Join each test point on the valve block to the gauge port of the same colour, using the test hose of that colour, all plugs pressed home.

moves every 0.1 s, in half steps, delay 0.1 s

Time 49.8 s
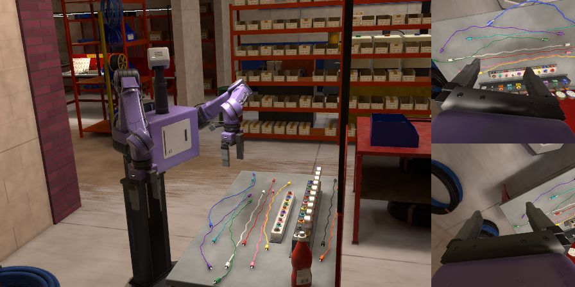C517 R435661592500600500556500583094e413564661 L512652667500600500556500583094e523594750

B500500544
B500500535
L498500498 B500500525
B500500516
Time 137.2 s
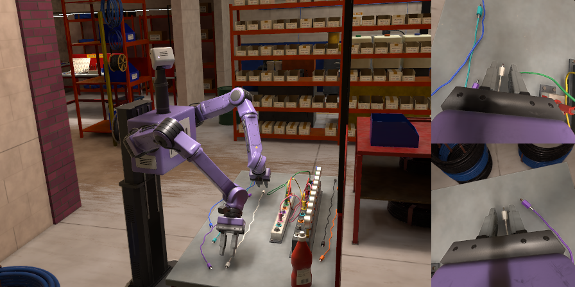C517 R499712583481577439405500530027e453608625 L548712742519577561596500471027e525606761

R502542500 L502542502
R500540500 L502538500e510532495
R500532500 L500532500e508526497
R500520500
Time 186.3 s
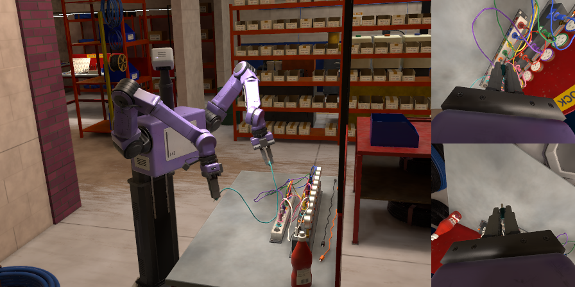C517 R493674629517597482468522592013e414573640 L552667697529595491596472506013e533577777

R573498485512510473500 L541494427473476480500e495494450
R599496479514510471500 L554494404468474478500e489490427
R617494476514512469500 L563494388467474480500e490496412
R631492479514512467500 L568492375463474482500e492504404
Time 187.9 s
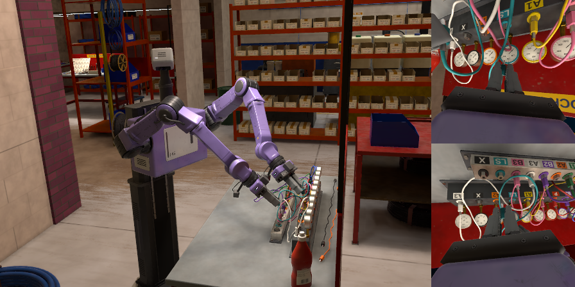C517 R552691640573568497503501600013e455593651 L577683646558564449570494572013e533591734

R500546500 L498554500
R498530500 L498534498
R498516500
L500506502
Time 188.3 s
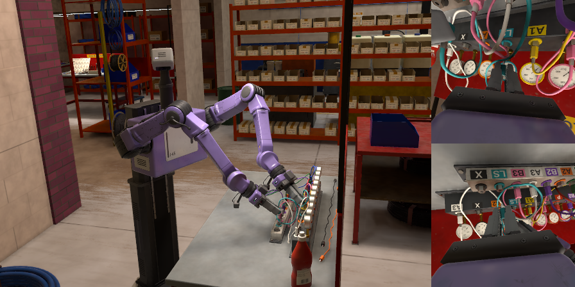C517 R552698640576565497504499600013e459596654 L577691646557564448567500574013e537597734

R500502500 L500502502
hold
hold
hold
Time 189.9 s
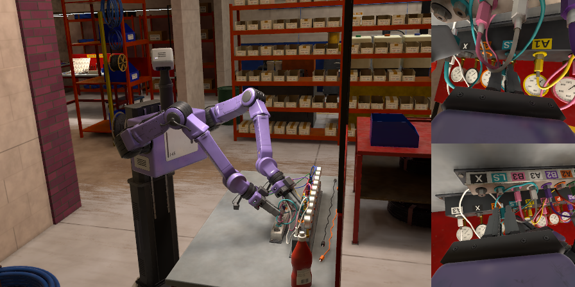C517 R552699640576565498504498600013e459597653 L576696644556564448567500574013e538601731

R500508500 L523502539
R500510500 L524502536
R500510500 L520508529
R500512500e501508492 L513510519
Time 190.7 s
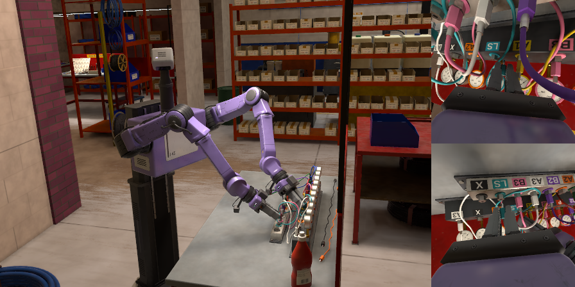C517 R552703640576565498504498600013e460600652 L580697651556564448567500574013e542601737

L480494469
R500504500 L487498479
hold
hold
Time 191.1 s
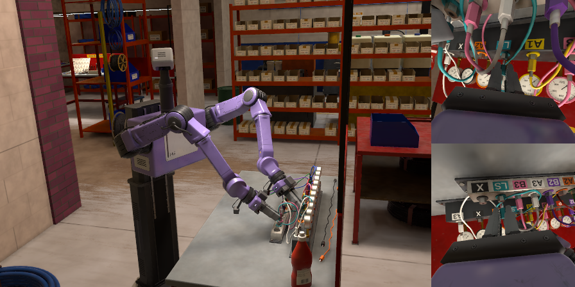C517 R552704640576565498504498600013e460601651 L577696646556564448567500574013e539601733

hold
hold
R500506500 L500504500
R500512500 L500510500
R500518500 L500516500
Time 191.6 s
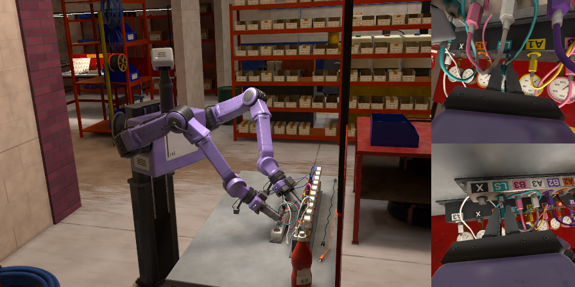C517 R552704640576565498504498600013e461601651 L577697646556564448567500574013e539601733

R500518500 L500518500
R500514500 L500514500
hold
hold
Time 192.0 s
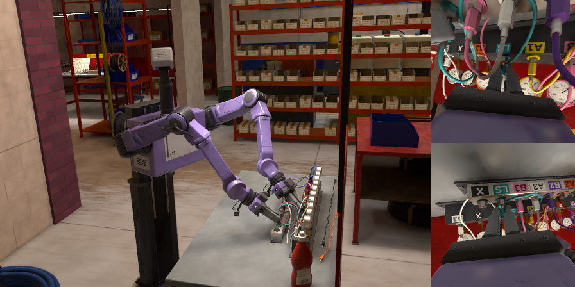C517 R552706640577564497504499600013e462603651 L577698646557564448567500574013e540603732

hold
R500516500500500504500 L500516500504500504500
R500524500500500506500 L500524500
R500532498501500508500 L502532500504500506500
R500538498 L502538500504500506500
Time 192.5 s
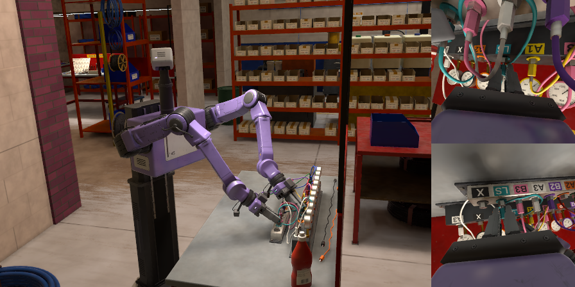C517 R552706640577564497505499600013e462604651 L577699646557564448567500574013e540604732

hold
R500534498 L502530500
hold
hold
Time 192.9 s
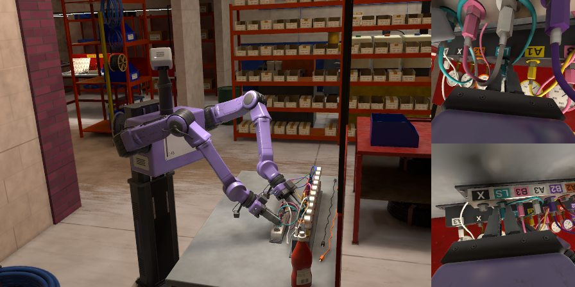C517 R552707640577564497505499600013e463605651 L577700646557564448567500574013e540605731

R500516500502500506500 L500516500504500504500
R500504500502500504514 L500504500502500502514
R500502500 L500502500e494488500
R504490500500500500500 Le494492496
R498492502
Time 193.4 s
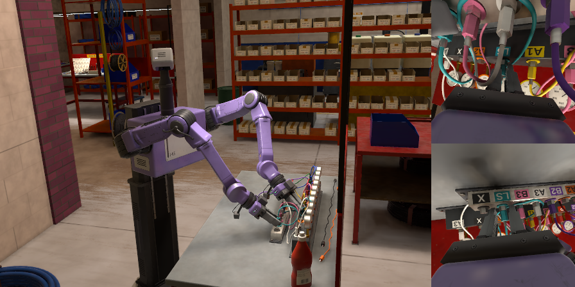C517 R552709640576565498505498600027e462605651 L577700646557564448567500574013e540604732

hold
hold
L500500498
hold
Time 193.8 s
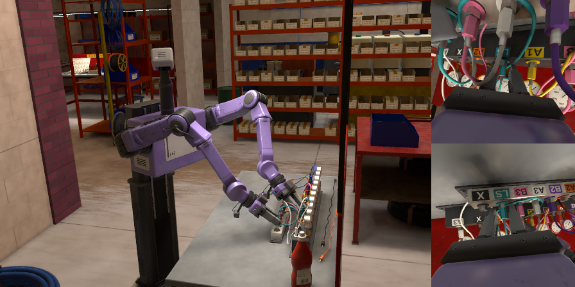C517 R552708640576565498505498600027e462604651 L577700646557564449567500574027e540603731

R498500500 L498496500500500500504
R494498500500500504500 L491494509502500502500
R486494499500500506500 L483488517504500504500
R476486500500500506500 L470476530
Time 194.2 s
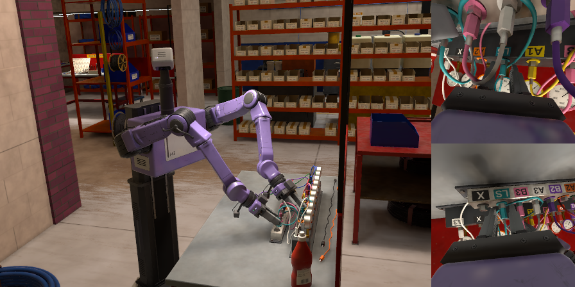C517 R552708640576565498505498600027e462603651 L577700647556565449567500574031e539602732

R466480500 L461462541502500504500
R458474501 L455448553506504502500
R454468501 L456438563512508501500
R454464497 L463432571522516501500
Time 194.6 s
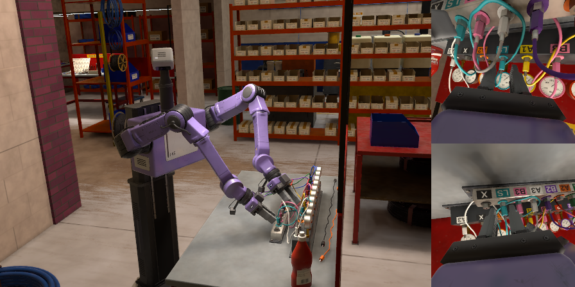C517 R547705640574567498505498600027e459599651 L571694652555567450568500574031e538596736

R453462493 L473430576532522502500e427398543
R455460489 L487434581538526504500e406400534
R457460487500502500500 L504438584540528503500e404412530
R461460483500506502500 L522448587538528502500e449442553
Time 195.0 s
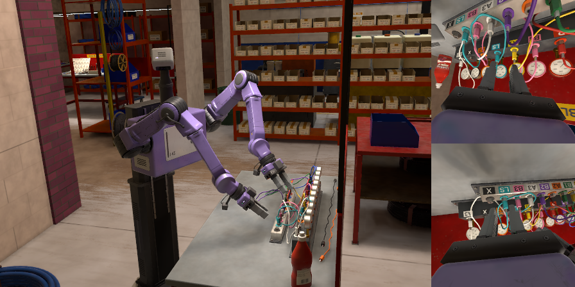C517 R540698639574567498505498600027e454591650 L566684664549575455575490565031e529580744

R463458478500510502500 L538458590538528502500e512476585
R466458474500514502500 L550478593540528501500e561510610
R468458472500516502500 L558490594542530503500e577532611
R472458468500518502500 L564502592542530503500e573542597
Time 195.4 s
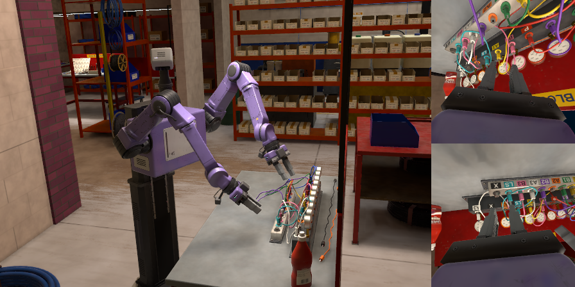C517 R532691635574567493510498599027e447583652 L572676681542585467585476546031e529575761

R472460464500518502500 L566506592542530503500
R471462458502518502500 L570508590542530503500
R475466454502516502500 L572510589542530503500
R477470449500516502500 L572510589542530503500e532536536
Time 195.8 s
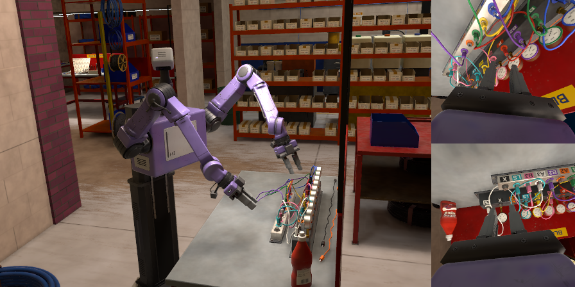C517 R528684629572568486520498598027e441578653 L583676696535592481592470524031e538581773

R480472445500516502500 L572510589542530503500e528534528
R482476443500518502500 L572508589542528501500e523530521
R484478441500518502500 L572508589542528501500e521528513
R484482441500518502500 L574508589542528501500e518524507
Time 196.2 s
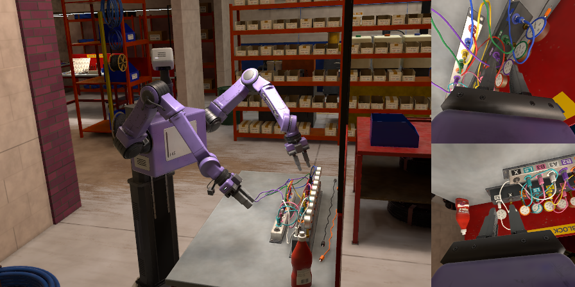C517 R525680621570569481528498596027e438576652 L593678709532595496595468503031e541586777

R486484439500516502500 L574508589542530501500e518524503
R486484439500516502500 L574508589542530501500e518524501
R484488439500516502500 L574508587542530501500e518524499
R478490441500518502500 L574506587542528501500
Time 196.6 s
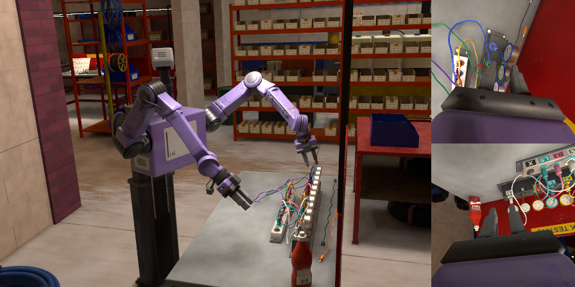C517 R522677611567570474537498593027e436575650 L606679724531594513594472480031e545590778

R474490442500518502500 L574506587540528501500
R468492446500518502500 L574506589540528501500
R462494446500518502500 L574506587540530499500
R457496453500516502500 L574506587542530499500e518530495
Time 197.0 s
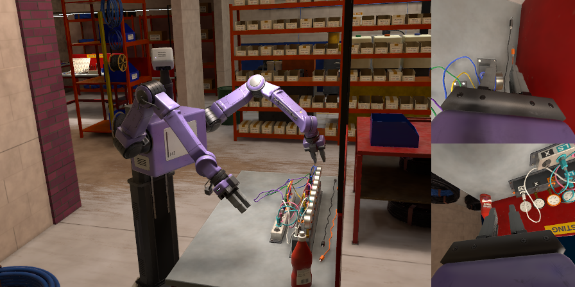C517 R518675601563571467548498588027e434575649 L619680740534589531588482456031e548595777

R453498457500516502500 L576506587542530499500e518534497
R449500463500516502500 L576510585538526502500e520540499
R446500465500518502500 L574516583532522502500
R444502470500518502500 L571528580524516500500
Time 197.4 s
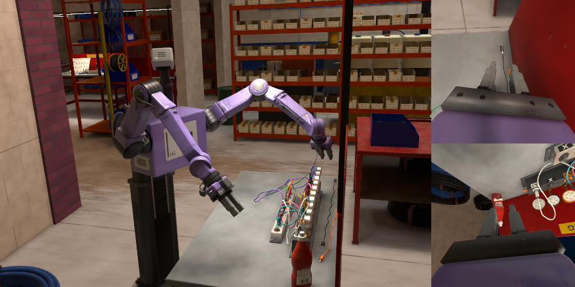C517 R511675594559571462555499584027e432574649 L630682753539582543580493441031e550599776

R442504474500518502500 L567542574516512499500
R440506478502518502500 L556562560
R439506480502516502500 L545578547
R441504482500516502500 L528588530
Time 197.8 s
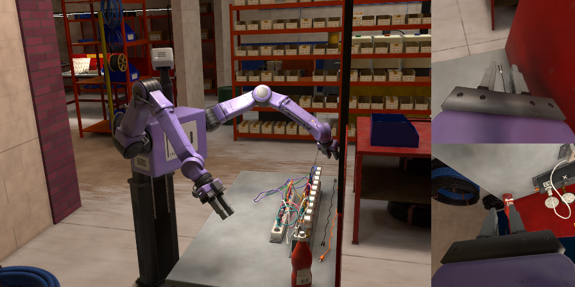C517 R500676589554572456564499577027e431572651 L642689767542577549575501434031e555610775

R445506484500516502500 L515590515
R453504485500516502500 L506580504e513550483
R461504487500516502500 L502570500
R469502490500512502500 L500552498
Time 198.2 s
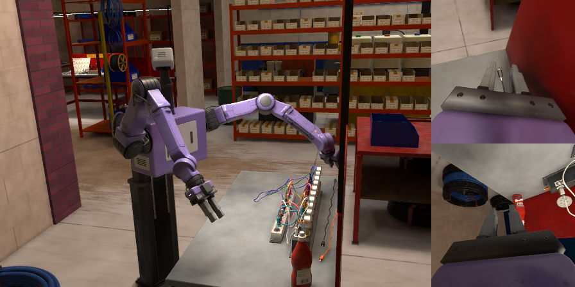C517 R492676587550573452570499572027e430571653 L645702770542576549575501434031e557616772

R480502493500510502500 L498538500
R486502497 L500522498
hold
L500504498
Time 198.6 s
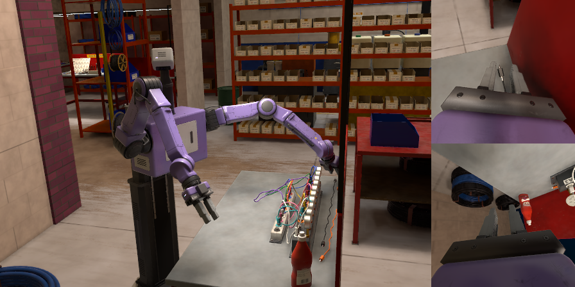C517 R488677585546573450574500567027e432571655 L645709770542576549575500434031e558621771

hold
hold
hold
L498512500500508500503
L498524500500514500500
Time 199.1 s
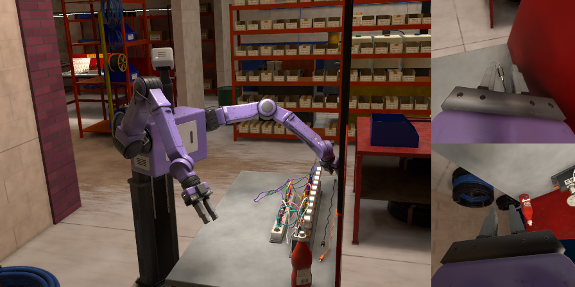C517 R488677585546573449574500567027e432571655 L645710770542576549575500434031e558622771

L498538500500520500500
L500540500498520500500
L500538500
L500528500
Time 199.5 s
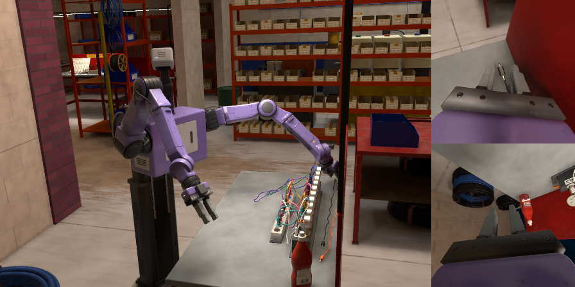C517 R488677585546573449574500567027e432571655 L645715769547576545569500428034e558622771

L500516500
L500506498
hold
L500500500500500500476
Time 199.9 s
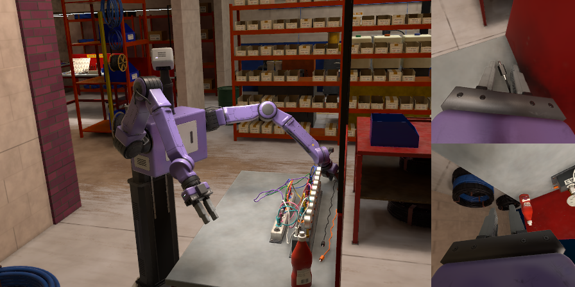C517 R488677585546573449574500567027e432571655 L645719769548577543567500426034e558624771

hold
hold
L500504500500500500496
R502500500
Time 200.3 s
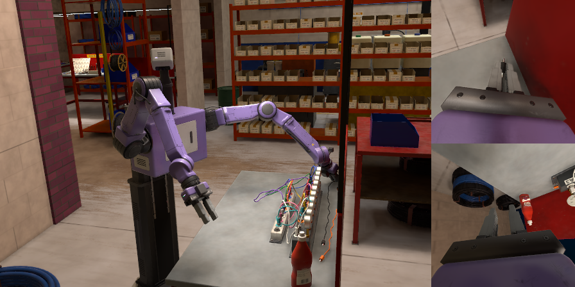C517 R488677585546573449574500567027e432571655 L645718769548577543567500426012e558624771

hold
L498504502500498500497
L492504505500488500500
L484502507500476502515
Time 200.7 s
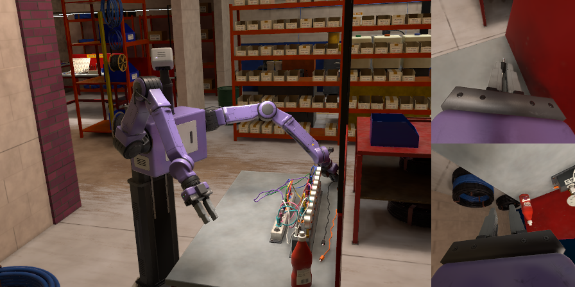C517 R488677585546573449574500567027e432571655 L645718769548576543567500426012e558624771

L484502507500476502500
hold
hold
hold
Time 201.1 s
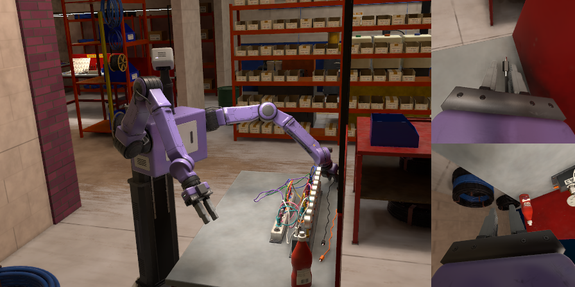C517 R488677585546573449574500567027e432571655 L643718770542577548575500434027e558625769

hold
hold
hold
L499502488500510500500
L500504474500522500500e498490506
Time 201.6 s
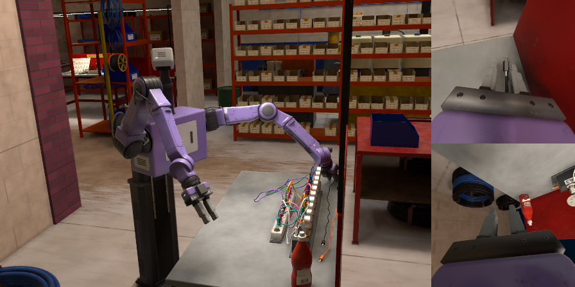C517 R488677585546573449574500567027e432571655 L643718770543577548575500434027e558625769

L502504462500530500500e499488508
L501504460500532500500
L500502470500524500500
L499502482
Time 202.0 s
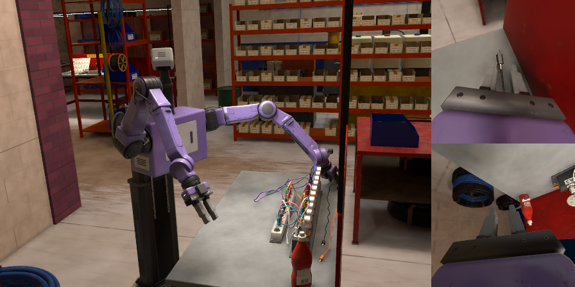C517 R488677585546573449574500567027e432571655 L643719765550576541563500422027e558623770

hold
L500502494498502500473
L500504496498500500500
hold
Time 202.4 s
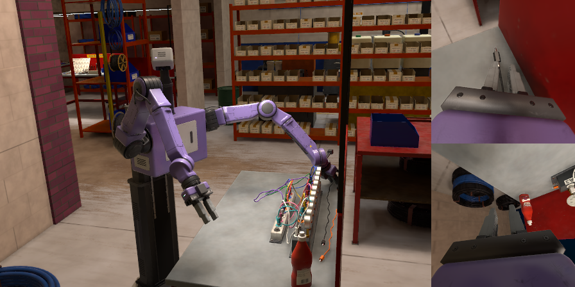C517 R488677585546573449574500567027e432571655 L643719763551576539561500421003e558622770

hold
hold
L498502500
hold
hold
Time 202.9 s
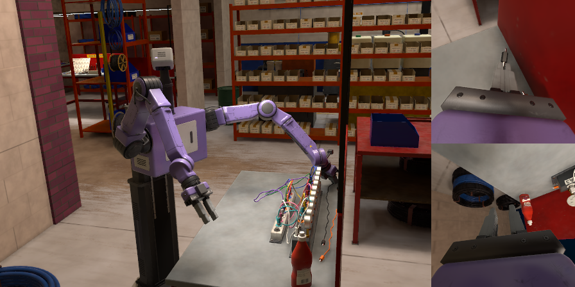C517 R488677585546573449574500567027e432571655 L643719763551576539561500421003e558622770

hold
L479502513500492500500
L462502527500484500500
L446500538500478502500
L446500540500476504524
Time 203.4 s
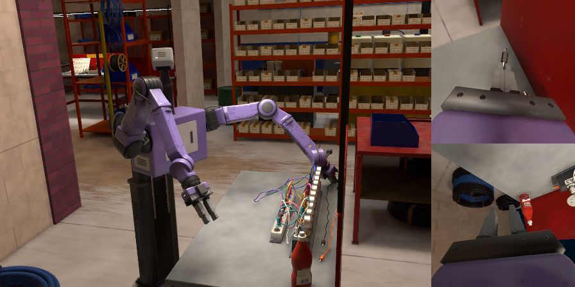C517 R488677585546573449574500567027e432571655 L640719765550576541564499423003e557619771

L462500529500482502500
L481500515
hold
L500498502
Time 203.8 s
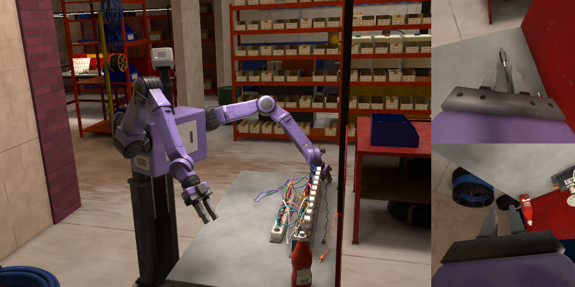C517 R488677585546573449574500567027e432571655 L634719769545577546571500430027e557617772

L509488509e499500516
L519478521500502500500
L528476528
L528482528
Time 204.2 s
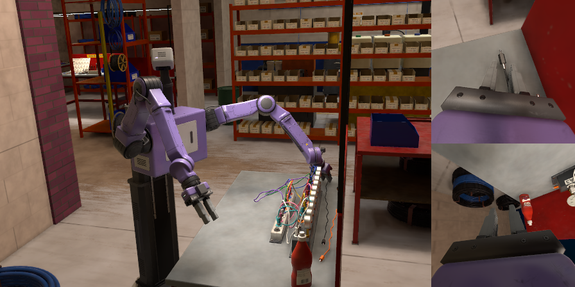C517 R488677585546573449574500567027e432571655 L636717771545577546571500430027e557617775

L519490521
hold
L504498504
hold
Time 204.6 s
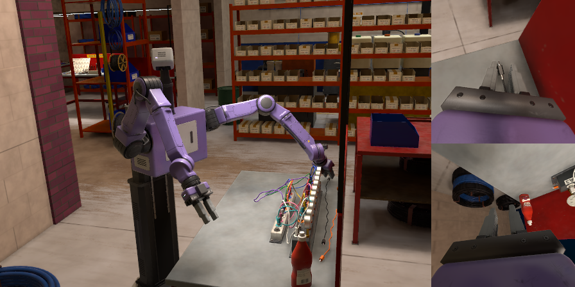C517 R488677585546573449574500567027e432571655 L639715775545577545571500429027e557618777

hold
hold
L500496502500486500500
L498492502500472500500
L498488504500460500500
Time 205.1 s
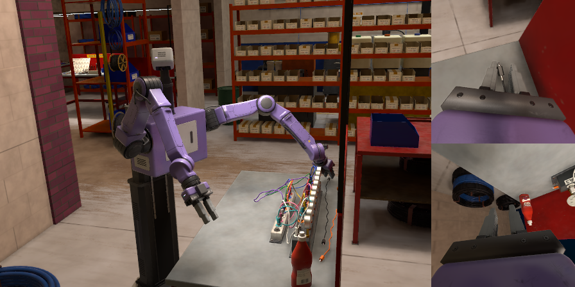C517 R488677585546573449574500567027e432571655 L639715775543577548575500434027e557618775

L496492502500456500500
L496506504500456500500
L494524502500458500500
L496532502500472502500
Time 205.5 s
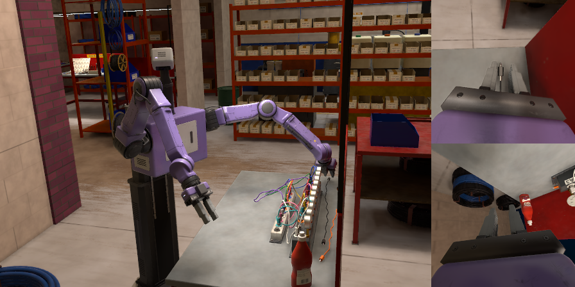C517 R488677585546573449574500567027e432571655 L638715776529577557589500454027e558625769

L496532500500484500500
L498520498
hold
L500502500
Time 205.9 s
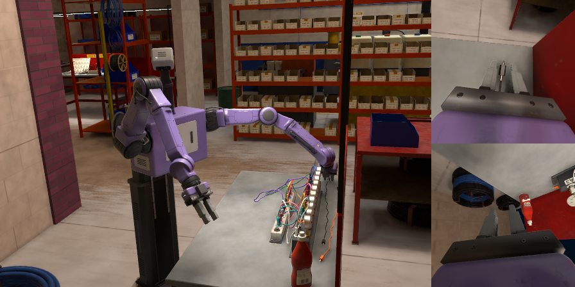C517 R488677585546573449574500567027e432571655 L638719776525577559592500461027e558630766

L500502500500500500473
hold
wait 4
L502488502
L502470502
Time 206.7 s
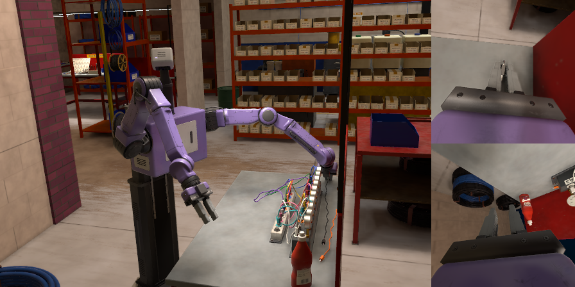C517 R488677585546573449574500567027e432571655 L638719775525577559592500461013e558630766

L502444506
L505420510e496448534
L511402521498500500500e495444542
L516392533494496500500
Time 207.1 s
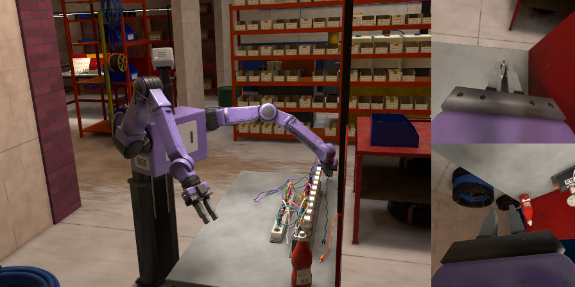C517 R488677585546573449574500567027e432571655 L638712776526577559592500461013e558624768

L510388535484490497500
L498384532476484496500
L484382525467478492500
L475380520463474492500e462438593
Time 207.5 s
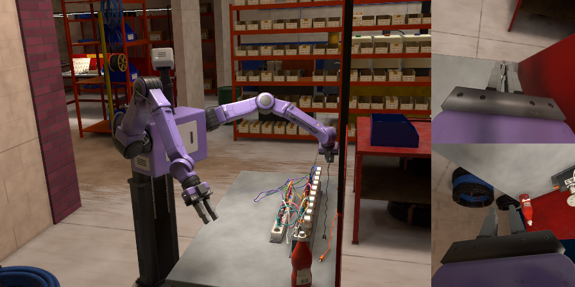C517 R488677585546573449574500567027e432571655 L640694781524581554593496464013e556614778

L471382514461474493500
L469384510459474493500
L467384510459474493500
L463386510461472493500
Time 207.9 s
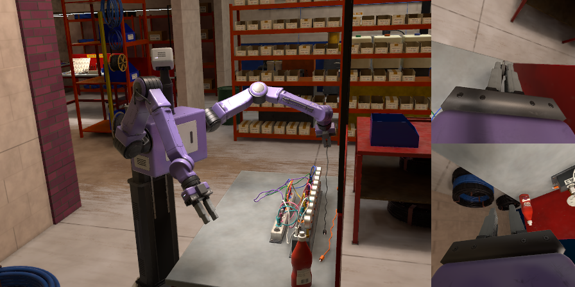C517 R488677585546573450574500567027e432571655 L636674784522589539597485480013e549604793

L464400508466476494500e456480565
L466418506472480496500e461480549
L468438502478486497500e458446509
L466438504478484497500e441386450
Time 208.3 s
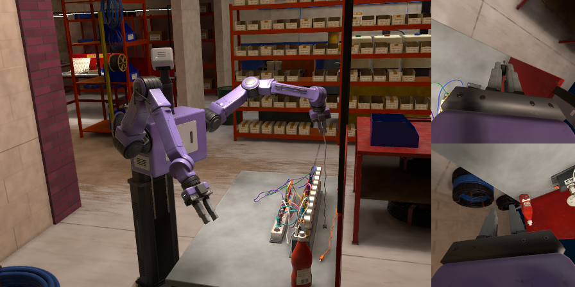C517 R488677585546573449574500567027e432571655 L630657785522595522598478497013e541599805

L456422507474480496500e419348401
L445402514465474492500e404350378
L433390514461472489500e400378380
L427394515459472489500e403408390
